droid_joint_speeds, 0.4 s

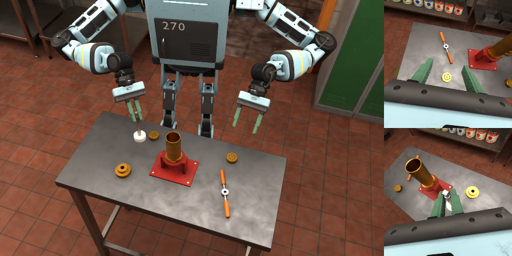R joints 67 44 -63 119 -138 65 39, 511 -122 217, 63 37 -68, 51 -86 0, 13. L joints 50 65 -51 126 39 -57 -136, 486 270 198, 71 -22 -67, -29 -96 0, 66. Torso joints 509. Base. Camera 1328 171 1140, -65 -7 -76, -13 99 1

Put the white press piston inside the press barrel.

[0.46, -0.35, 0.10, -0.16, 0.31, 0.42, 0.03, 1.00, 0.00, 0.00, 0.00, 0.00, 0.00, 0.00, 0.00, 0.40, 0.000, 0.000, 0.000, 0.000]
